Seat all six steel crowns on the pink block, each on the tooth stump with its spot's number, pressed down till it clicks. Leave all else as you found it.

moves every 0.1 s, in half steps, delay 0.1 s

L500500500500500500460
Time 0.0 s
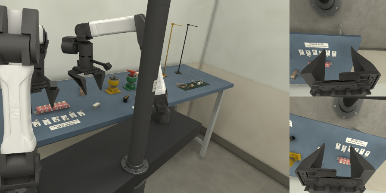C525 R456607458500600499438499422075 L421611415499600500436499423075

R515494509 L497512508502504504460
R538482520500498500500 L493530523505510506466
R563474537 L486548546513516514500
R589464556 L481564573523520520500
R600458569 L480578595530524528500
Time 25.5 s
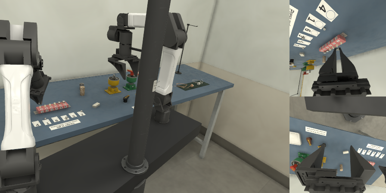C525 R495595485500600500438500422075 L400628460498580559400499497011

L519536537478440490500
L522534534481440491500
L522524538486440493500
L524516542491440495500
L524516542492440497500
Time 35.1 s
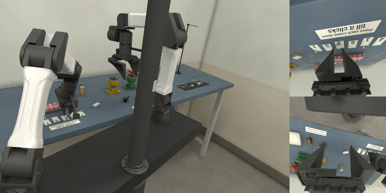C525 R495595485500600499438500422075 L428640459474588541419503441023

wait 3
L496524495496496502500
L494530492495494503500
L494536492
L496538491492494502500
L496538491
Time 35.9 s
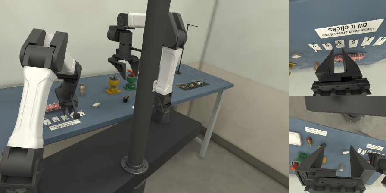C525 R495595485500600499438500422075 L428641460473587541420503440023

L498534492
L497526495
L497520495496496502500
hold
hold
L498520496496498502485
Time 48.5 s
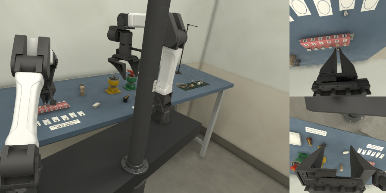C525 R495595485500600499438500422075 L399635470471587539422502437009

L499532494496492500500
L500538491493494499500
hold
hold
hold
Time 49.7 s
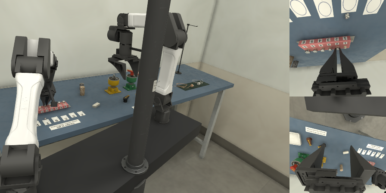C525 R495595485500600499438500422075 L399638469470588536424501435009

L546646371
L547644373
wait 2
L538620397450502483500
L530598418460502485500
L523574439471502489500
L515548460481502493500
L509522481489500496500
L503500497498500501506
L502496499500500500500
L503496501
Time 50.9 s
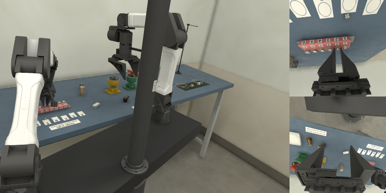C525 R495595485500600499438500422075 L399638470470588537424501435015

hold
L501492502
L499468507507500501500
L500438513512500503500
L503420512518494505500
L511410504522486505506
L518420483521472503500
L527448459519460502500
L534488440513452499500
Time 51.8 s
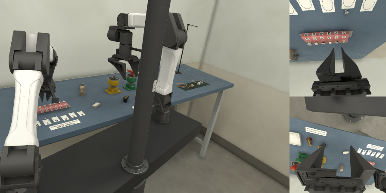C525 R495595485500600499438500422075 L400629468467585540428505431021

L535522427507448497500
L527536435504452498500
L517534450504458500500
L510536469503470501500
L504538485501480502500
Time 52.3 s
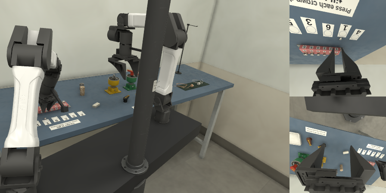C525 R495595485500600499438500422075 L407637454461588529446504416021

L500528496501488502500
hold
hold
hold
hold
hold
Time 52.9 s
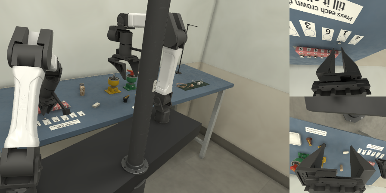C525 R495595485500600499438500422075 L407639453460587527451505413021

L499526489492498502500
L499534483487498501500
L500540480486500502500
L499542478485500500500
L501536482
L500530485489500501500
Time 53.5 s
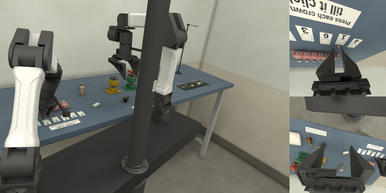C525 R495595485500600499438500422075 L406643452460588524451502413021

hold
hold
hold
hold
L500518491492500502486
hold
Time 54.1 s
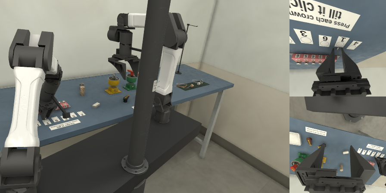C525 R495595485500600499438500422075 L406644451460589523452501413021

hold
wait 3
L494478507503504501500
L489442525512508501500
L478436543511522499500
L468434563510538498500
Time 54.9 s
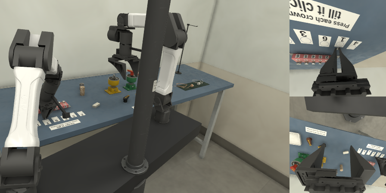C525 R495595485500600499438500422075 L406643451460589523451500413008

L453430579511552499500
L444444579509558500500
L447484557498560501500
L460526534487558500500
L481550511481546498500
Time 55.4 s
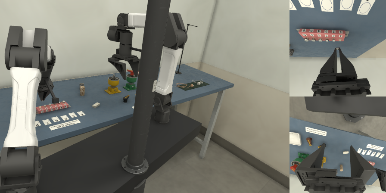C525 R495595485500600499438500422075 L397629467465584542431508428008

L496554495480534496500
hold
hold
hold
hold
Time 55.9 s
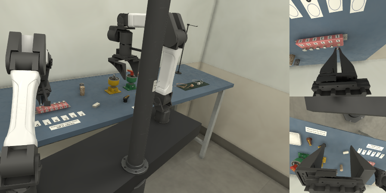C525 R495595485500600499438500422075 L396635467473587540420503440008

hold
hold
L493514499500488500500
L488516497501476502500
L488520497501472502500
L489524494498476501500
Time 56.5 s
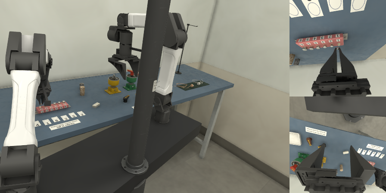C525 R495595485500600499438500422075 L395634467472587540422503438008

L492530493
L495538494494490501500
L498544490491494500500
L498550490
hold
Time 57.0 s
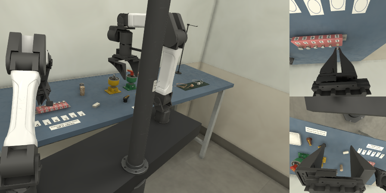C525 R495595485500600499438500422075 L395636466469587538427503432008

hold
hold
L510558465481498493500
L524590436468500488500
L535618404454502482500
L548642379443502476500
L550646374440502475500
hold
L551644375441502477500
L549642376
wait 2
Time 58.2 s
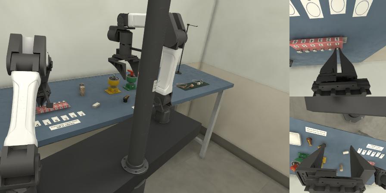C525 R495595485500600499438500422075 L395638466469588536427502432008

L539620398451502481500
L532596421462502484500
L524572443471502489500
L516548464481500493500
L510524482489500496500
L501502497498500501506
L500498500500500500500
L500498500
hold
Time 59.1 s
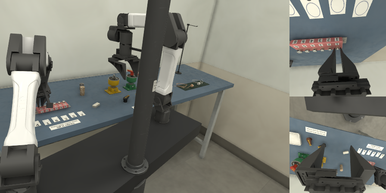C525 R495595485500600499438500422075 L395637466469588537427503432014

L501494502
L497470508505500502500
L496442511511500504500
L502420499513500505500
L511400482512502503540
L523388454508502503540
L533392428505502502540
L539414412497502499533
L542440404
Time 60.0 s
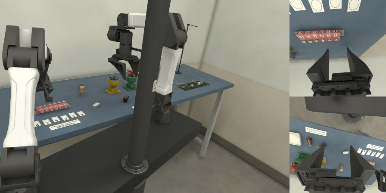C525 R495595485500600499438500422075 L396625463468585541426505432061

L538460419490502498500
L531476437
L521484460
hold
hold
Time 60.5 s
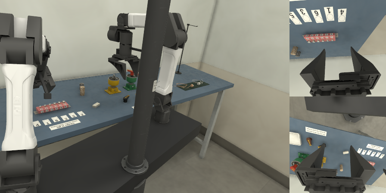C525 R495595485500600499438500422075 L401618450469587539426504433075

L508488490
hold
hold
hold
hold
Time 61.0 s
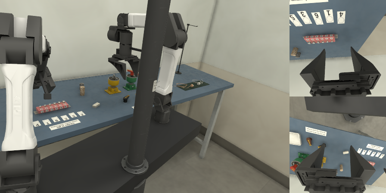C525 R495595485500600499438500422075 L401618449469587538426503433075

hold
hold
hold
hold
hold
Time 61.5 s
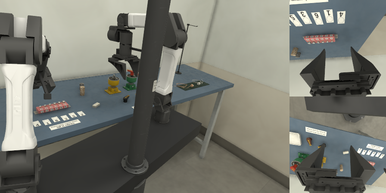C525 R495595485500600499438500422075 L401618449469587538426503433075

done
